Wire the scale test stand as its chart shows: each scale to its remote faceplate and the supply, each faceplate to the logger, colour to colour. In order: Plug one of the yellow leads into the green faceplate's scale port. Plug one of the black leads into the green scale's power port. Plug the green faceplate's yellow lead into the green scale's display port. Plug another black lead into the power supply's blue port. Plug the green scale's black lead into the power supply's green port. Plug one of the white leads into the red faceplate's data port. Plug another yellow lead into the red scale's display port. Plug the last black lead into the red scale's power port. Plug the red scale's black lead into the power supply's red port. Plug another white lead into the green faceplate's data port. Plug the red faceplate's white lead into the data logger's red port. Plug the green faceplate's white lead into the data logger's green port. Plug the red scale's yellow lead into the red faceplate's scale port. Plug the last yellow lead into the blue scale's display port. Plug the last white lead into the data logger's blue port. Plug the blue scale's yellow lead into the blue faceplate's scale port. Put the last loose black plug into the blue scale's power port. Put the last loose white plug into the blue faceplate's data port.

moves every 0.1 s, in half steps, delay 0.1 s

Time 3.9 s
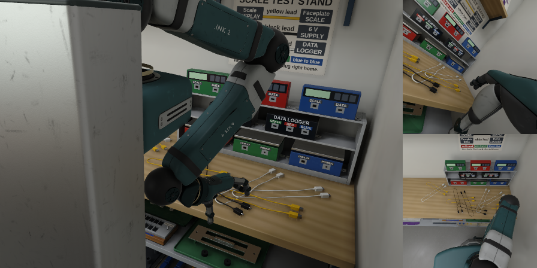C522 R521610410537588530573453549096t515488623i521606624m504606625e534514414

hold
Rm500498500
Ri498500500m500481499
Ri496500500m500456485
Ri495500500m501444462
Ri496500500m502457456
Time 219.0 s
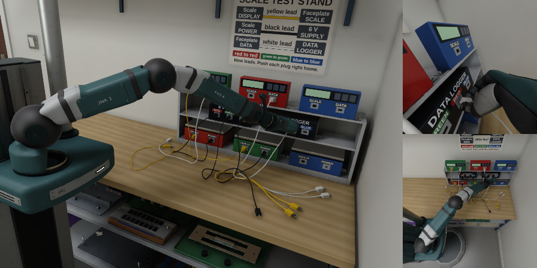C522 R591598522535551578590505456001t516536624i518559625m507545563e471539459

R500498507t504525489i504472487
R501498509i505473487
R501500513500498500500
R502500515
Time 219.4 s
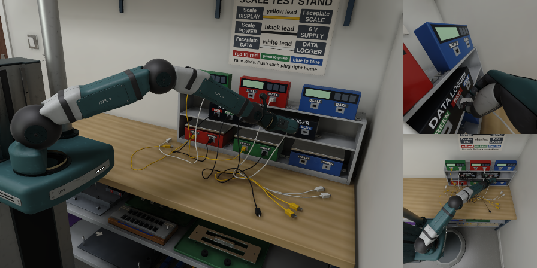C522 R592598523535551578590505456002t515536624i516560625m507545563e471540460

R503502517
R501502518
R500500516499498498500
hold
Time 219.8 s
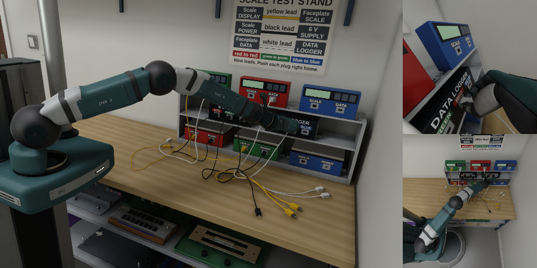C522 R592598524535551579590505457002t515536624i517560625m507545563e472541460

hold
R502500511t504517494i502481493
R503500505500500500500t501504499i500495499
Rt500499500i500502500
Rt500497500i501504500
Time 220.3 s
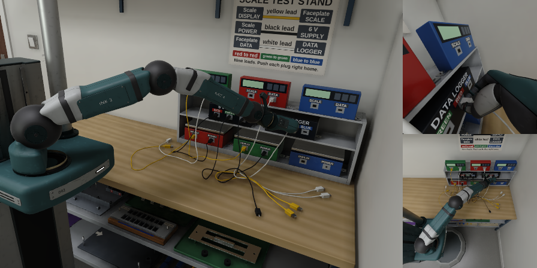C522 R592598524535551578590505457004t514534624i515561626m507545563e472541460

R502502503t501493500i501506500m500500501
Rt501497500i500501500m500500502
R496498493t500493500i499507500m500499505
R491496484500502500500t500495500i499507500m499500506
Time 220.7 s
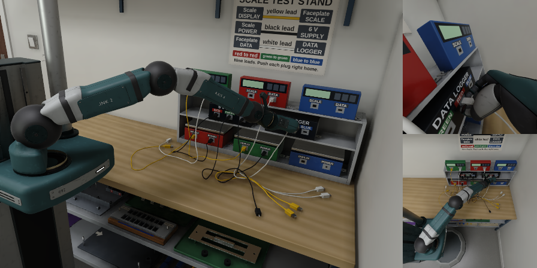C522 R592598524535551578590505457011t515529624i516565626m507544565e471540460

R483492471i499505500
R477488460500504500500i500501500m499500506
R468490454500504500500i500499500m500500502
R461494449498504501500m500500502
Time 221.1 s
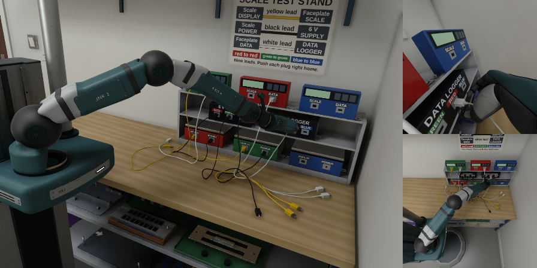C522 R587596516537551578589504454017t515525624i515570626m506544572e468531456

R446506439496504500500m500500502
R432520431496504500500
R424538429496504500500
R421554435496504500500
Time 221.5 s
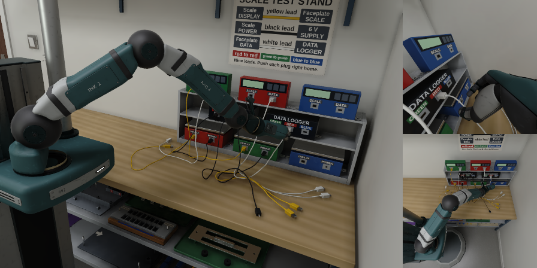C522 R573600501540553575587503452017t515525624i515570626m506544574e462518451

R423558438494502501500
R429552442495504503500
R447536457
R466522473498502501500
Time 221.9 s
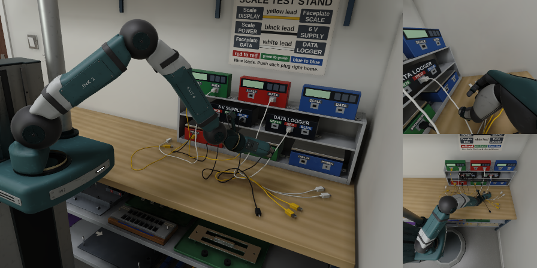C522 R559610489541555572586502449017t515525624i515570626m506544574e460514447

R483510487
hold
hold
hold
hold
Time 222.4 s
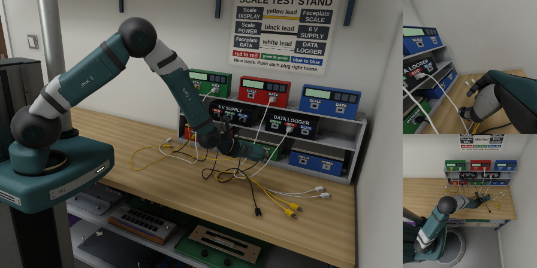C522 R557612487541556572586502449017t515525624i515570626m506544574e459513447

hold
B495500500
B487500500
B478500500
B469500500
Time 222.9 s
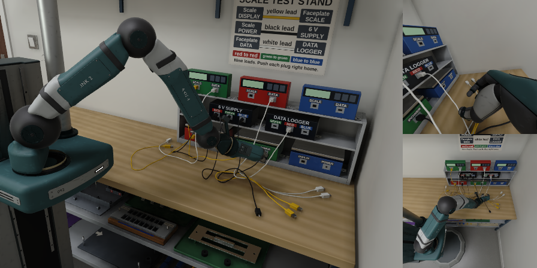C522 R553612489541556572586502449017t515525624i515570626m506544574e455513449

B460500500
B453500500
B447500501
R499500498 B441500501
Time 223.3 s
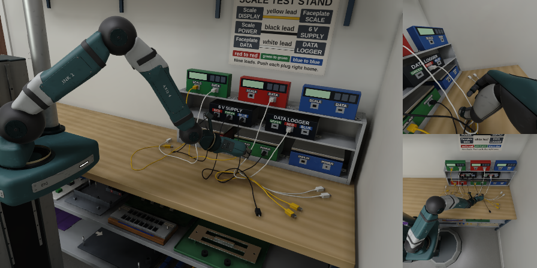C522 R537612497541556572586502449017t515525624i515570626m506544574e437513458

B436500500
B433500500
B431500500
R500500500 B431500500
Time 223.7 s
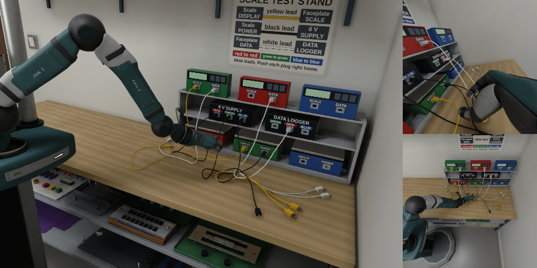C522 R511612509541556572586502449017t515525624i515570626m506544574e411513470

B432500501
B433500501
B436500500
B441500500
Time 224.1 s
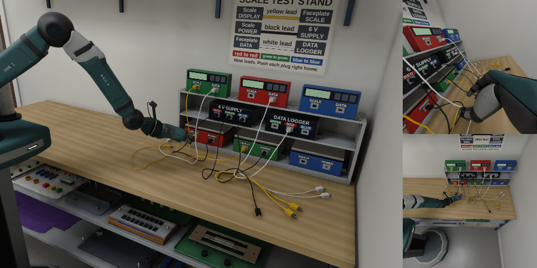C522 R485612523541556572586502449017t515525624i515570626m506544574e385513483

B447500500
B453500500
B461500500
B469500501
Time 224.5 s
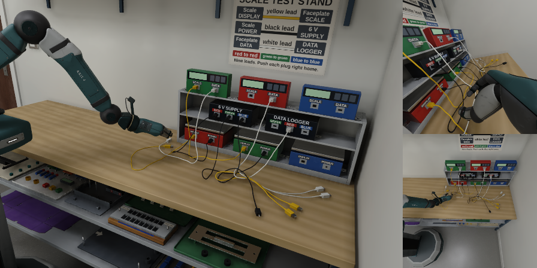C522 R464612532541556572586502449017t515525624i515570626m506544574e366513492

B477500501
B486500500
hold
hold
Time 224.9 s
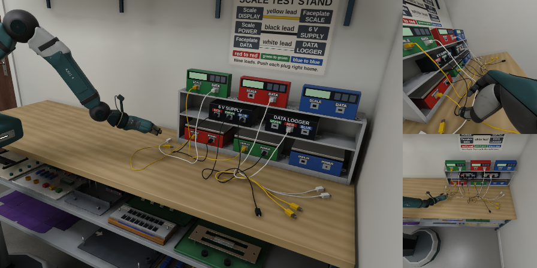C522 R456611536541556572586502449017t515525624i515570626m506544574e360513495

R505502513500498500500 B500500500
R505502532500494500500
R506510554498492501500
R512524572497488499500
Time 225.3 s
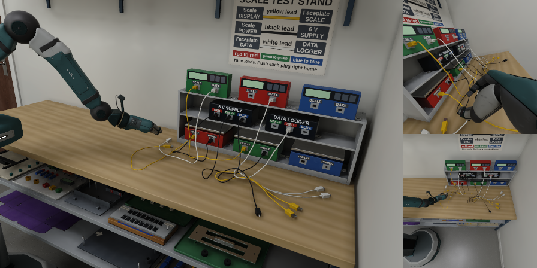C522 R457612541539556573587502452017t515525624i515570626m506544574e361515498

R513544583497486499500
R511556586497486499500
R510564585498488501500
R510564582500488500500
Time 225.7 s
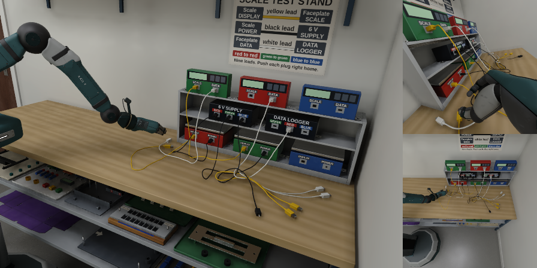C522 R460622559532558575592501461017t515525624i515570626m506544574e366528507

R511558579499488498500
R511548570499490498500
R506532550499494498500
R504518530500496500500
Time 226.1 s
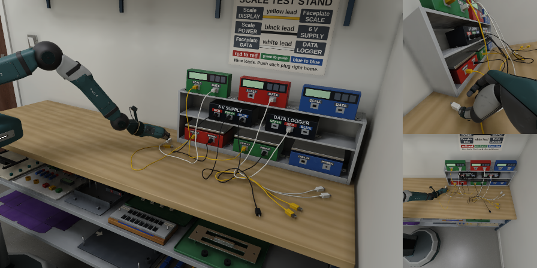C522 R462634575526559577595500468017t515525624i515570626m506544574e369541515

R504508514500498500500
R501502506
hold
hold
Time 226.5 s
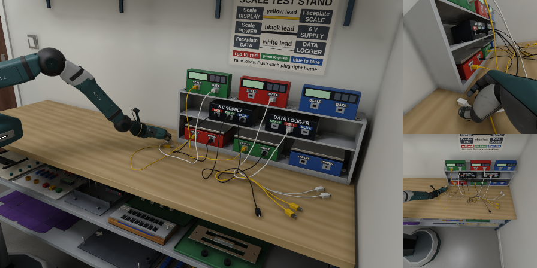C522 R463636578525559577595500469017t515525624i515570626m506544574e369543516

hold
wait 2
R505504501t501501500i500497499
R510508506t501505499i501493498m500500498
R515512510t500501500i500498500m500500501
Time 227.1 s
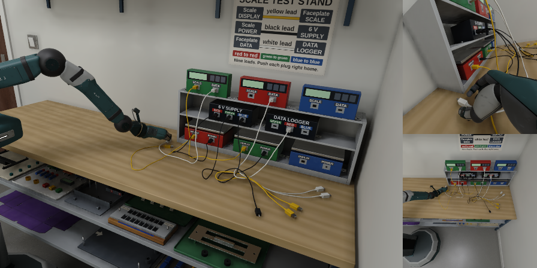C522 R464637579525559577595500469015t515526624i516567625m506544573e370545516

R518516511t500504499i500496499m500500499
R515520510t500507499i500493499m500500497
R508518507t500498501i499502501m500500501
R503512505i499505501
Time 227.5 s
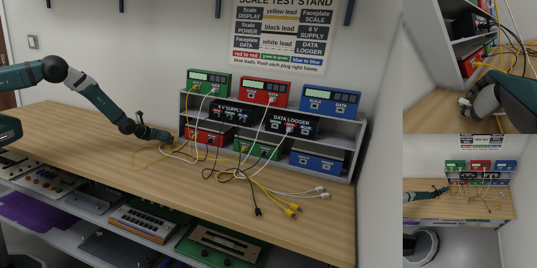C522 R467641581524559577595500470007t515531623i516562624m506543571e371551517

R501508502m500500502
Rm500500501
Rt499498500
Rt499505500i500496500
hold
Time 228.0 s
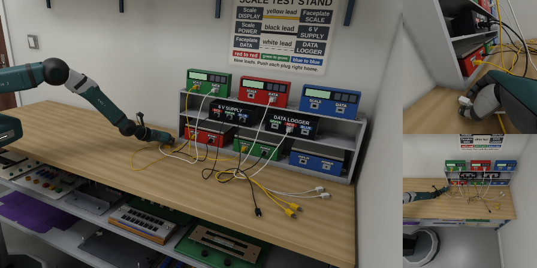C522 R467642582525558577595500470014t516526624i515568625m506543574e371552517

hold
Rt499505500i500496500
Rt499505500i500496500
Ri500496500
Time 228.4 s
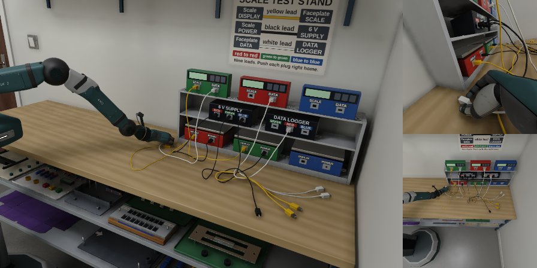C522 R467642581525558577595500470006t516532625i516563625m506543574e371552517

Rt499505500i500495500
Rt499505500i501495500
Rt499504500i501495500
Rt499505498i500495498
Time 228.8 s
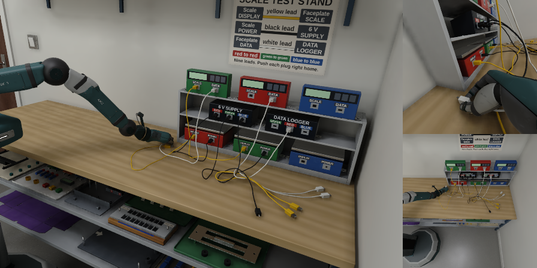C522 R467642581525558577595500470002t516535625i516560626m506543574e371552517

Rt499511496i501490496m500500497
Rt500515494i502486494
Rm500500497
Rt500515495i502486495m500500497
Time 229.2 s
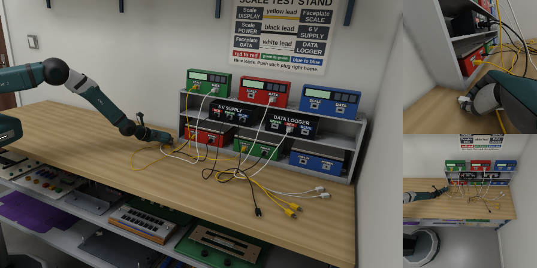C522 R467642581525559577595500470000t516536624i516559625m506543572e371552517

Rm500500497
Rm500500497
hold
Rt500511497i502489497m500500498
Rt500504499i501496499m500500501
Rt500499500i500501500
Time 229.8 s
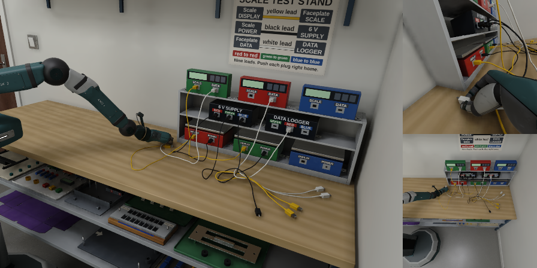C522 R467642581525559577595500470000t516536625i516559626m506544568e371552517

Rt500497500i499503500
Rt500495500i499505500
Rt499488500i499511500m500500502
Rt498487499i499513500
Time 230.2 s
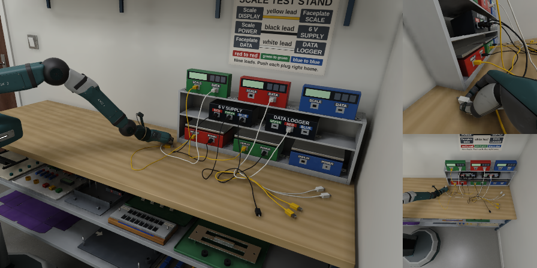C522 R467642581525559577595500470008t517531625i516563625m506544570e371552517

Ri499513500m500500502
Rt498494499i499509499m500500502
Ri500506500m500500502
Rt499503500i501500500m500500503
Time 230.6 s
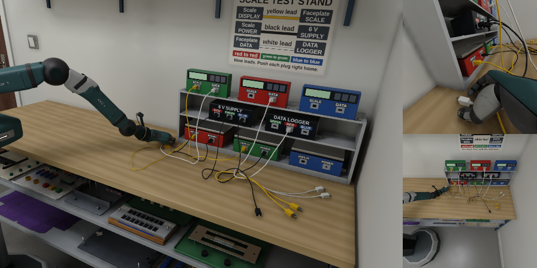C522 R467642581525559577595500470023t516522624i515575624m506544572e371552517

Rt500510499i501492499m499500500
Rt500515498i501485498m500500497
Rt500515497i501486498
Rm500500497
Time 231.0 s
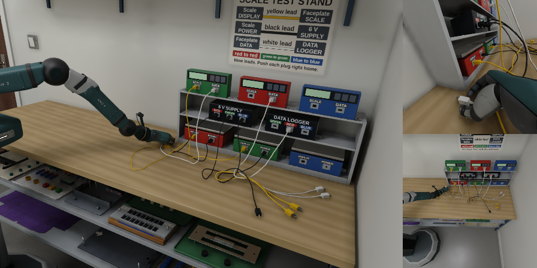C522 R467642581524559577595500470005t516534622i516563623m506544571e371552517

Rt499490502i499506502m500500502
Rt499486503i498509502
Rt499484503i498509502
Rt498489502i499504501m500500502
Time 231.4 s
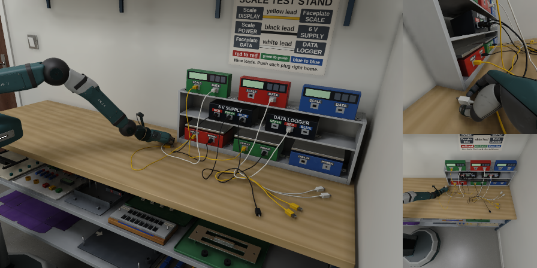C522 R467642581525559577595500470017t516524624i515569625m506544572e371552517

Rt499493501m500500502
hold
R500498500t499498500
R500490500t498500500
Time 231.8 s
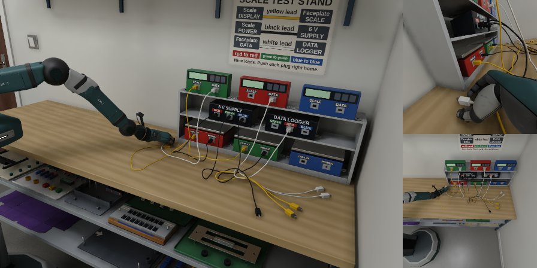C522 R467641581524559577595500470023t516519625i515570626m506543574e371551517

R497478499t499503500
R493470495t500505500i500499500
R483462491
R472462488499498498500t500503499
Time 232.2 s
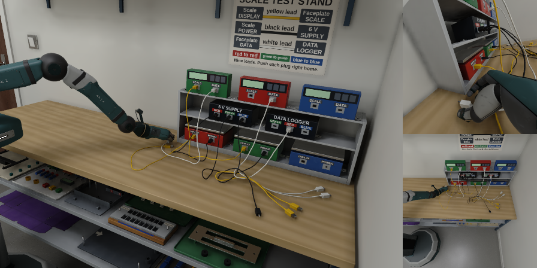C522 R465635580525559577595500470020t515522625i515570626m506543574e370545516

R461468493496496498500t500502499
R450478497491492496500
R431488505483484491500
R412494512479478487500
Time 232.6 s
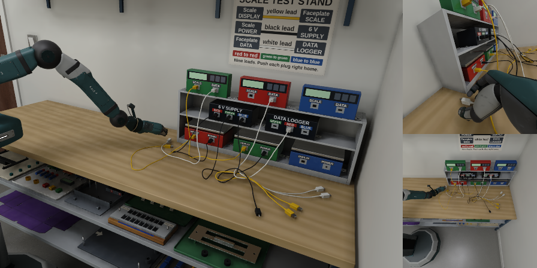C522 R454631579522563575597494476018t515524624i515570626m506543574e365534516

R396496516475474485500
R388496519474470483500
R387496520473468481500
R387496520473468481500
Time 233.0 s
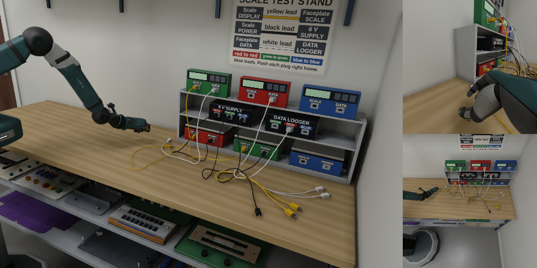C522 R431630582517574565598479500018t515524624i515570626m506543574e357524518

R385496521473466481500
R383496522475466480500
R383498522474464478500
R383498522475464477500
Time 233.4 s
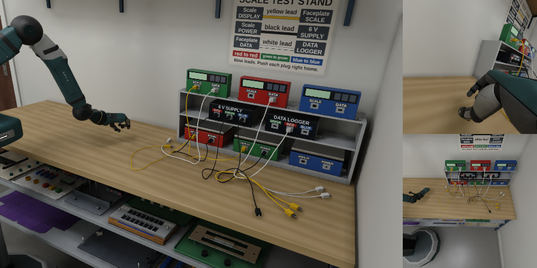C522 R406629584514584553590466529018t515524624i515570626m506543574e348516521

R382498520478462478500
R382498520478462478500
R391498519480464477500
R402498518483466480500
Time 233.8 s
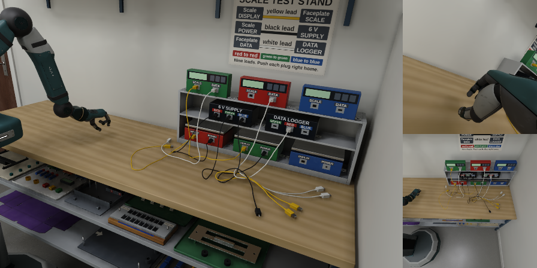C522 R383629587517589543571459557018t515524624i515570626m506543574e338511524

R427500514488474486500
R453500511492484491500
R476500507
R490502503
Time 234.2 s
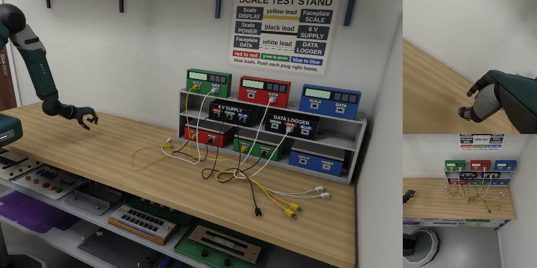C522 R372629589519590539560458568018t515524624i515570626m506543574e333509525

hold
hold
hold
hold
B502500500
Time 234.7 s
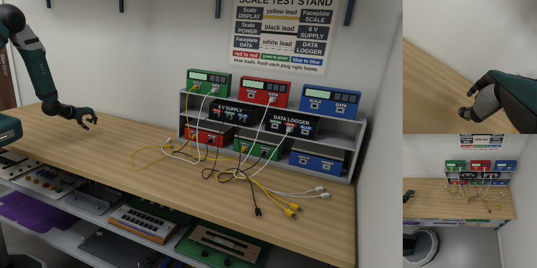C522 R372629589518590539560458568018t515524624i515570626m506543574e333510526

B508500500
B518500500
B527500499
B536500499
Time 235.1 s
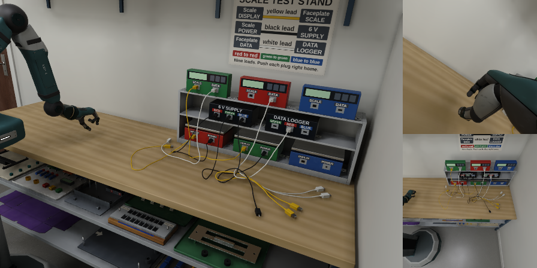C522 R378629586519590539560458568018t515524624i515570626m506543574e340510523

B544500499
B551500499
B556500499
B561500499
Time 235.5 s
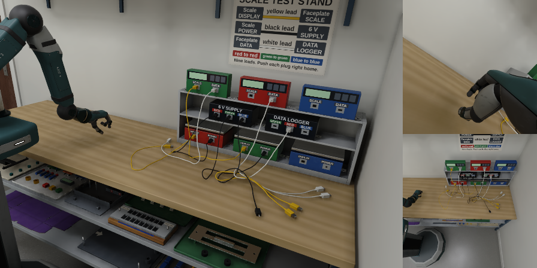C522 R398629576519590539560458568018t515524624i515570626m506543574e359510513

B565500498
B568500498
B569500498
B569500499
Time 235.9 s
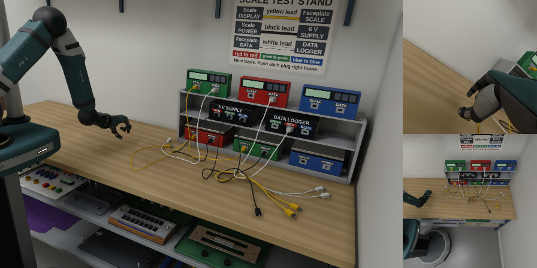C522 R425629563519590539560458568018t515524624i515570626m506543574e386510500

B567500499
B564500499
B560500498
B555500498
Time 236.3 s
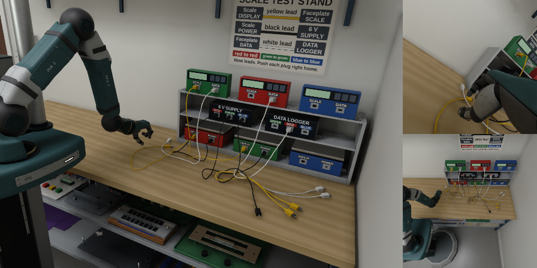C522 R450629550519590539560458568018t515524624i515570626m506543574e411510487

B549500499
B541500499
B533500499
B524500500
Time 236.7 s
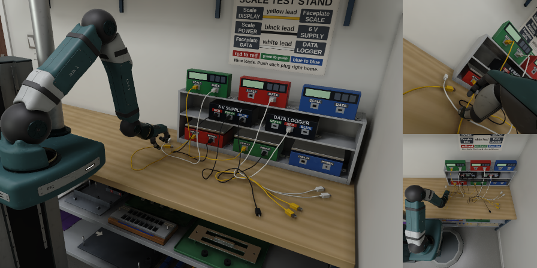C522 R467629542519590539561458567018t515524624i515570626m506543574e428510479

B515500500
B506500500
hold
hold
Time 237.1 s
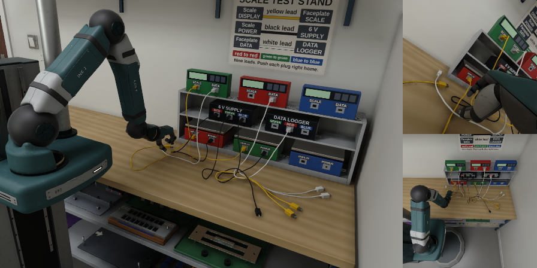C522 R471629540519590539561458567018t515524624i515570626m506543574e431510477

R498500520494494497500t500497500i500503500
R495500542485484490500
R482502573473470481500t500497500
R470506596464458474500
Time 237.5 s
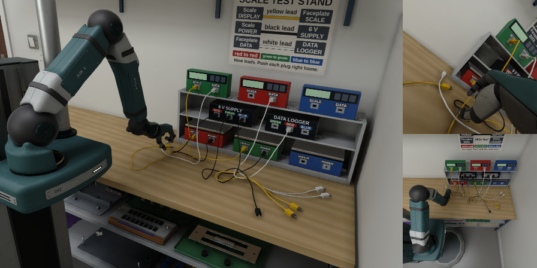C522 R469630549521593531548462579022t515522624i515573626m506544574e429510479

R472512607461454472500
R479516612461454472500
R494516610466458473500
R507514600471464478500
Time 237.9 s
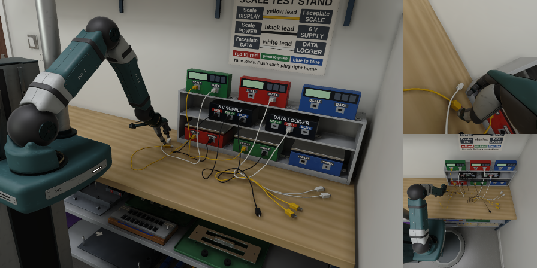C522 R466633571534593513512482598022t515521624i515573626m506544574e425517488

R508510574479474484500
R505506545490484490500
R501502522496492493500
R499502510498496497500
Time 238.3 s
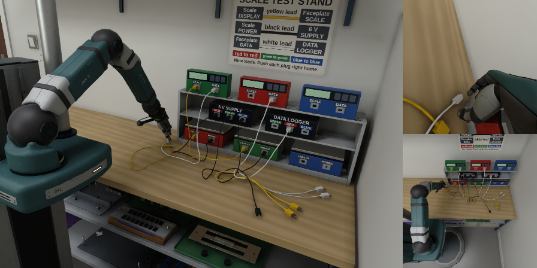C522 R468635583540591508497492600022t515521624i515573626m506544574e426524493

hold
hold
R500498500
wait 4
R502498499
hold
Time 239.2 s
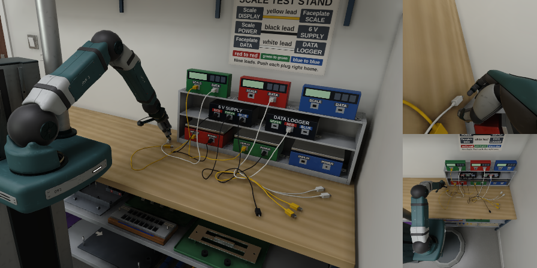C522 R468635583541591508496493600022t515521624i515573626m506544574e426525494

R501500497
hold
hold
hold
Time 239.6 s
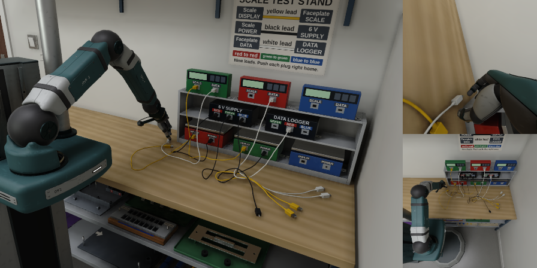C522 R468635583541591508497493600022t515521624i515573626m506544574e426524494

R498500501501496495500
R497502499502490487500
R495508499502480476500
R494510497503474466500
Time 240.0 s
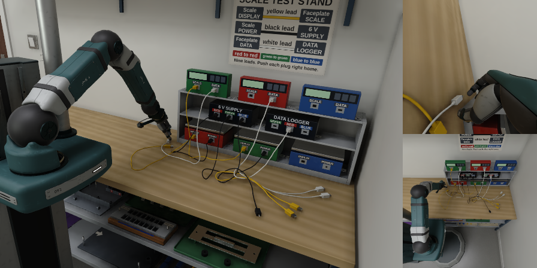C522 R468635583549586513487492599022t515521624i515573626m506544574e425525494

R492512498505470460500
R492514498505470458500
R494516497505474460500
R494518497502480467500
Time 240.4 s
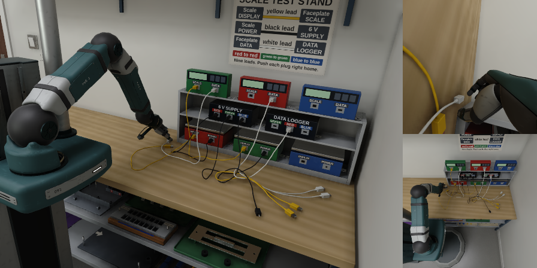C522 R467638583568568528465497594022t515521624i515573626m506544574e425527496

R497518499501488478500
R497520499501494490500
R499516498
R499510498t500505500i500494500
